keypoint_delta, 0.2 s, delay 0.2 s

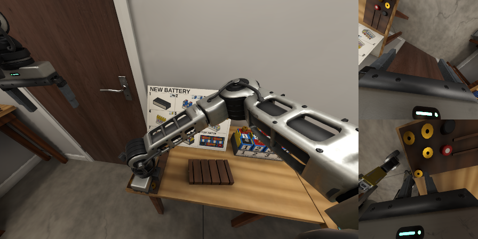R -105 483 173, 0 100 0, 18 0 98, 31. L -393 218 305, 0 100 0, -98 0 -17, 110. Base. Camera 540, 0 67 74, 100 0 0

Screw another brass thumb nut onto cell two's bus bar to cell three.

R500527501500501500501501500 B500500500
